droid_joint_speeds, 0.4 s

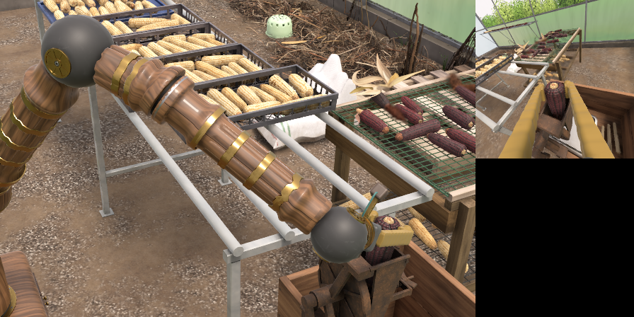R joints 50 35 87 67 70 -109, 846 -570 1078, 73 47 -50, 49 -87 -10, 55. Camera 63 -1459 1923, 38 77 -51, 90 -44 0

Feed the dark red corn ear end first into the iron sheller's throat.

[0.01, 0.04, 0.06, 0.03, -0.03, -0.10, 0.67]
